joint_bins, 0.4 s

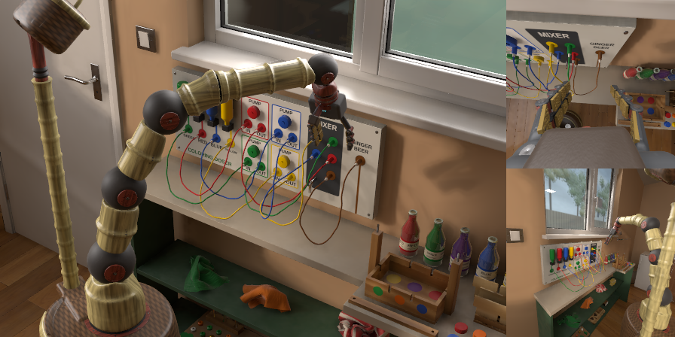R joints 15 13 7 66 16 76 -45, 690 -102 370, 34 18 -92, 47 -88 1, 85. Torso joints 21. Base. Camera -512 -1530 1346, 47 73 -50, 84 -54 0

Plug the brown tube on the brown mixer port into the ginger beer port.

130 125 128 131 129 129 126 255 128 128 128 128
